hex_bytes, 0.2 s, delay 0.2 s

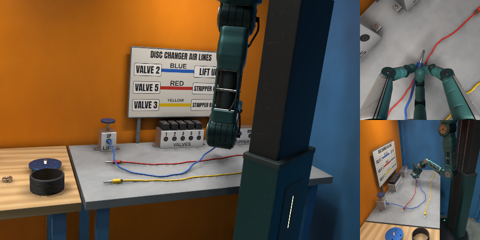R 211 444 1429, 19 91 37, 60 19 -78, 10, tips 0 -18 152, 10 6 151, 10 -6 134. Base. Camera 1356, 2 24 97, 100 -8 0

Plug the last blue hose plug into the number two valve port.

70B6FA7D68A379D652FFF800800800800800800800800800800800800
